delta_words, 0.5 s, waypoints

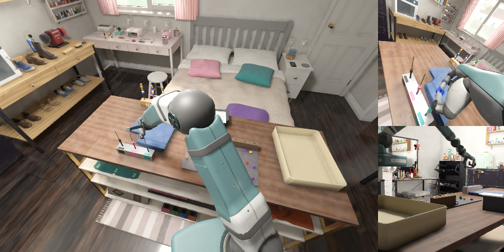R -253 657 579, -25 97 -8, -28 0 96, 6, tips 18 31 107, 19 59 109, 6 45 63. Base. Head -8 47. Camera 1677, 0 72 70, 100 0 0

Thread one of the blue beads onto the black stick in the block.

R left 114 away 29 ccw 6 close 6t500504497i502491495m500500500 B500500500
